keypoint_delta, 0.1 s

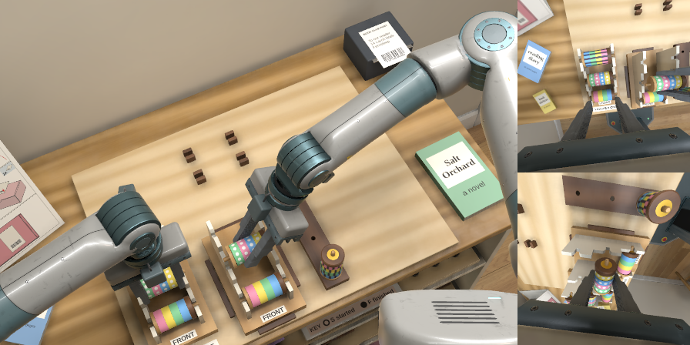R -79 1149 492, -41 89 -19, 42 0 -91, 40. L -220 1100 403, 1 100 0, 91 0 42, 54. Base. Camera 1279, -4 87 49, 100 5 0

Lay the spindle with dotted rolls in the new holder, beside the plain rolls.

R498502500502501495498501504 L500500500 B500500500
